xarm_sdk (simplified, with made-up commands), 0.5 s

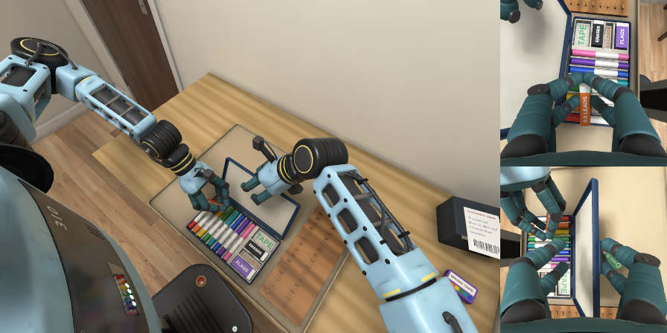R 418 37 929, -15 51 -85, 98 16 -8, 44, tips 19 -30 131, 19 30 131, -19 30 131, -19 -30 131. L 326 85 864, 14 -60 -79, -97 -24 1, 0, tips 19 5 131, 19 -8 130, -19 -12 131, -19 16 131. Base. Camera 225 -176 1431, 35 43 -83, 75 -67 -3
right.set_servo_cartesian([418.2, 36.8, 929.4, -174.5, -31.8, 96.3])
right.set_gripper_position(334)
right.move_thumb(18.6, -30.0, 131.1)
right.move_index(18.6, 30.2, 131.2)
right.move_middle(-18.6, 29.7, 131.3)
right.move_ring(-18.6, -29.8, 131.3)
left.set_servo_cartesian([326.0, 84.7, 863.6, 179.4, -37.8, -75.5])
left.set_gripper_position(0)
left.move_thumb(18.6, 5.2, 130.8)
left.move_index(18.6, -7.7, 130.5)
left.move_middle(-18.6, -11.7, 130.6)
left.move_ring(-18.6, 15.9, 131.2)
base.move(0.0, 0.0, 0.0)

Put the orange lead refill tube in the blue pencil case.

right.set_servo_cartesian([418.2, 35.4, 929.4, -174.5, -31.9, 96.3])
right.set_gripper_position(331)
right.move_index(18.6, 30.0, 131.2)
right.move_middle(-18.6, 29.0, 131.2)
right.move_ring(-18.6, -29.9, 131.3)
left.set_servo_cartesian([305.5, -68.7, 842.6, 179.8, -42.1, -80.8])
left.set_gripper_position(3)
left.move_thumb(18.6, 2.4, 129.8)
left.move_index(18.6, -4.7, 129.4)
left.move_middle(-18.6, -6.5, 128.8)
left.move_ring(-18.6, 10.9, 128.9)
base.move(-0.2, 0.1, 0.0)
